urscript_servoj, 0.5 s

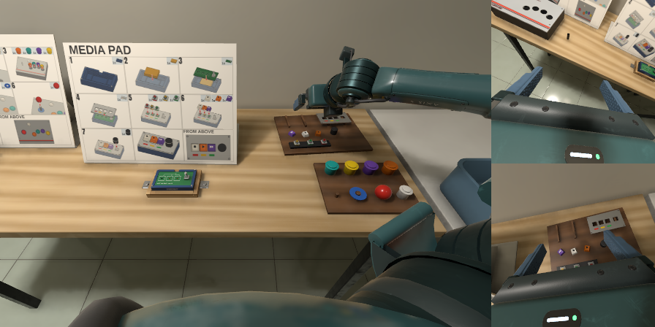R joints 106 87 -114 114 -136 58 69, 496 -484 118, 66 -32 -68, -43 -90 1, 110. L joints -4 56 36 132 -109 84 7, 415 377 208, 74 -19 -64, -25 -97 -1, 110. Torso joints 326. Base. Head -29 45. Camera 100 -39 456, 62 -34 -71, -48 -88 0
servoj([1.8443, 1.5106, -1.9890, 1.9920, -2.3753, 1.0196, 1.2012]) # right
rq_move(0) # right
servoj([-0.0765, 0.9766, 0.6331, 2.3028, -1.8959, 1.4673, 0.1277]) # left
rq_move(0) # left
set_torso([0.326])
set_base([0.000, 0.000, 0.0000])
set_head([-0.5042, 0.7857])

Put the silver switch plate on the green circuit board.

servoj([1.7341, 1.5082, -1.9973, 1.6272, -2.2367, 0.6880, 0.9374]) # right
set_base([0.000, 0.000, -0.0001])
